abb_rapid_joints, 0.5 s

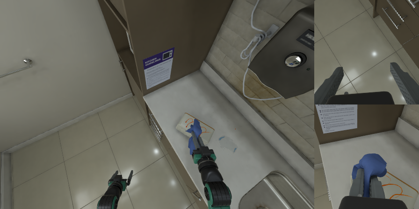R joints -3 -18 131 -3 -52 3, 378 -190 261, 87 0 -50, 0 -100 0, 8. L joints 0 -27 101 0 -51 -1, 204 200 16, 39 0 -92, 0 -100 0, 80. Torso joints 525. Base. Camera 262 -1 840, 44 -1 -90, -2 -100 0
T_ROB_R: MoveAbsJ [-3.0,-18.2,130.7,-3.1,-52.3,3.4], vmax, fine, tool0;
T_ROB_R: g_MoveTo 7.9;
T_ROB_L: MoveAbsJ [0.4,-27.0,101.4,0.4,-51.4,-0.7], vmax, fine, tool0;
T_ROB_L: g_MoveTo 80.0;
Set_torso [524.8];
Set_base [0.0,0.0,0.0];

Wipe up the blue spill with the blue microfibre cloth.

T_ROB_R: MoveAbsJ [-2.6,-18.2,130.7,-2.3,-52.2,2.5], vmax, fine, tool0;
T_ROB_R: g_MoveTo 4.0;
